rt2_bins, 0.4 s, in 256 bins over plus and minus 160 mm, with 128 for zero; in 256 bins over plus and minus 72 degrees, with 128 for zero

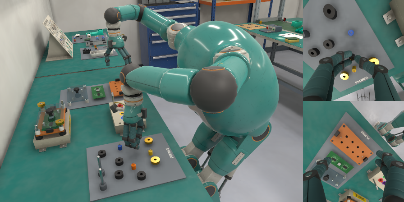R 390 -292 940, 0 0 -100, -71 71 0, 110, tips 0 -64 146, 12 63 147, -12 63 147. L 417 225 842, 4 5 -100, -64 -77 -7, 5, tips 0 10 145, 12 -11 146, -12 -11 146. Base. Camera 520 891 1347, -21 -86 -46, -96 26 -5

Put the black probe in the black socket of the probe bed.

0 128 128 128 128 128 128 33 128 128 128 128 128 128 128 128 128 123 80 166 128 128 128 255 128 128 128 128 128 128 128 128 128 128 128 128
